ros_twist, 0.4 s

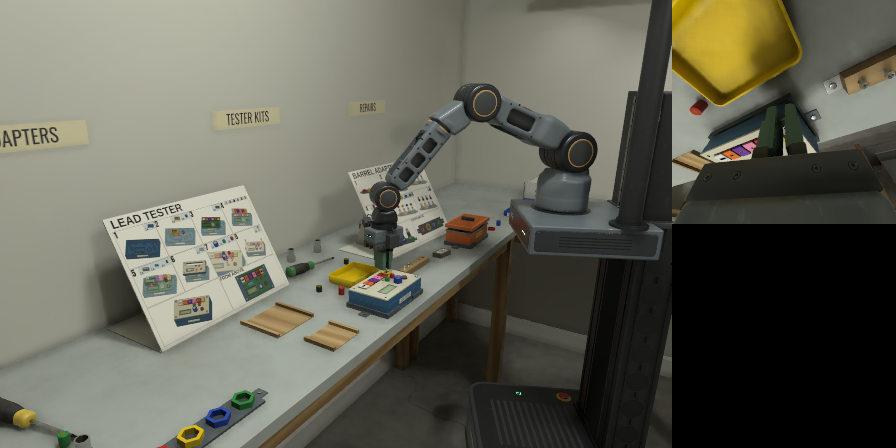R 553 195 60, 0 3 -100, -73 -68 -2, 8. Base. Camera 479 1469 540, 15 -95 -28, -99 -16 -1

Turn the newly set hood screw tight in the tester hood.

twist: {linear: {x: -0.017, y: -0.009, z: -0.003}, angular: {x: 0.02, y: 0.04, z: -1.29}}
gripper: {position: 0.000}
cmd_vel: {linear: {x: 0.000, y: 0.000}, angular: {z: 0.000}}
